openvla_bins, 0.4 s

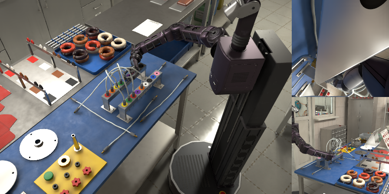R -112 -114 1417, -74 60 -29, 65 53 -54, 19, tips 10 23 104, 26 55 104, 4 55 105, -9 35 48, -19 35 44. Base. Camera 1077, 0 -68 -73

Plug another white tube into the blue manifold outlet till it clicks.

124 118 113 138 130 126 62 130 128 129 124 129 129 129 129 128 128 127 133 128 127 131 128 128 128
